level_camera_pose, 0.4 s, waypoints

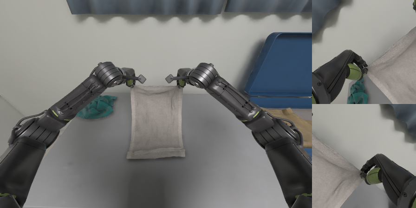R 122 324 498, -1 93 36, -10 -36 93, 1, tips 15 43 123, 19 59 126, 4 58 125, -13 52 122, -28 54 109. L -123 323 499, 0 93 36, -14 35 -93, 0, tips 16 -44 122, 21 -58 126, 4 -56 125, -12 -52 122, -27 -54 109. Base. Head 0 42. Camera 1343, 0 67 74, 100 0 0
R531581375499593536490464593001t500500500i500500500m500500500r500500500l500500500 L469581375500593536486535407000t500500500i500500500m500500500r500500500l500500500 B500500500 E500500

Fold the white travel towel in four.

R530562376498588548490452587000t503523489i500482493m500493497 L469562377499588547486547413001t502480490i499516494m501506497l500499500
